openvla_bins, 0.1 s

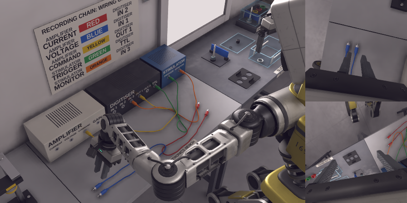R 462 -223 1305, 0 73 69, -88 33 -35, 110. L -179 245 1149, -25 84 47, -69 -50 52, 27. Base. Camera 1821, 0 -73 -69

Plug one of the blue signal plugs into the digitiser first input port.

128 128 128 128 128 128 255 125 137 134 126 129 129 62 128 128 128
